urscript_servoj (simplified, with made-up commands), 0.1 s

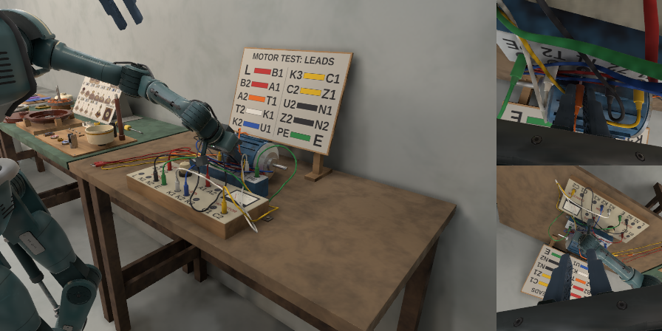R joints 124 58 -84 108 113 -87 -25, 426 -194 469, 35 34 -87, -93 19 -31, 20. L joints 70 6 -88 60 29 -88 102, 632 102 97, 52 46 -72, -66 75 0, 11. Torso joints 453. Base. Camera 556 -858 456, 11 92 -37, 99 -11 0
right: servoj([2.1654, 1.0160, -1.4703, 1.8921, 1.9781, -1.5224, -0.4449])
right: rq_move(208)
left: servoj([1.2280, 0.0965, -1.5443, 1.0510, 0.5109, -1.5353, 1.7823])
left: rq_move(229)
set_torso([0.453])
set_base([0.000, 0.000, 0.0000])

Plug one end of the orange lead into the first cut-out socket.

left: servoj([1.2211, 0.0913, -1.5467, 1.0414, 0.5048, -1.5273, 1.7850])
left: rq_move(255)
set_base([0.000, 0.000, 0.0001])
